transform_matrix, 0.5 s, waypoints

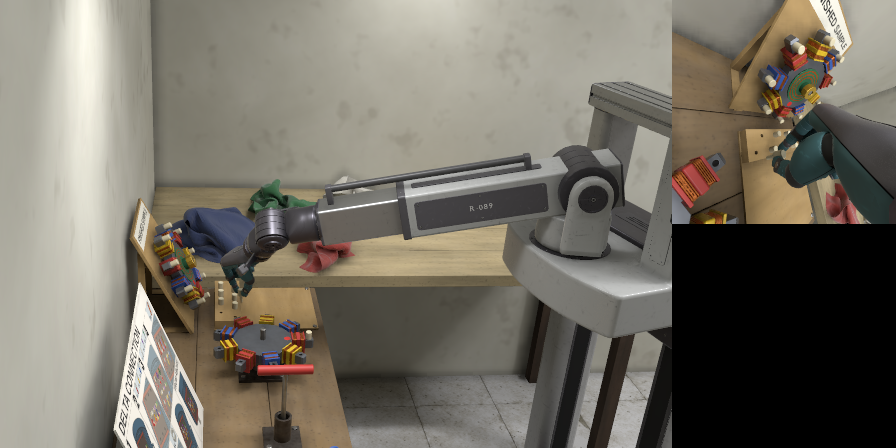R 618 -376 101, -22 -13 -97, 49 -87 1, 0, tips 15 40 121, 16 62 122, 7 32 70, -8 29 64, -17 31 57. Base. Camera 1131 1182 986, -39 -83 -40, -91 40 7
matrix: 0.842 0.492 -0.222 0.618 0.474 -0.870 -0.134 -0.376 -0.259 0.007 -0.966 0.101; gripper: 0.000; thumb: 0.015 0.040 0.121; index: 0.016 0.062 0.122; middle: 0.007 0.032 0.070; ring: -0.008 0.029 0.064; little: -0.017 0.031 0.057
base: 0.000 0.000 0.000

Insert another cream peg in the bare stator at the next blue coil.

matrix: 0.852 0.471 -0.226 0.559 0.456 -0.882 -0.121 -0.287 -0.257 0.000 -0.967 0.120; thumb: 0.017 0.053 0.116; index: 0.018 0.049 0.119; ring: -0.008 0.029 0.063
